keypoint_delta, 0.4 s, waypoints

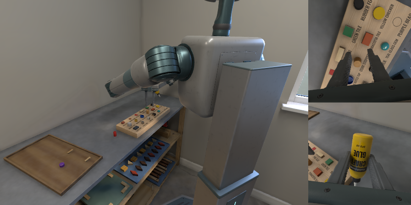R 25 453 1356, -85 49 -19, -6 27 96, 42. L -24 512 1142, 0 100 1, 100 0 -2, 39. Base. Camera 614, 1 40 92, 100 -2 0

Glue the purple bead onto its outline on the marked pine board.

R500499500500502504500499495 L404504370500499498500500498
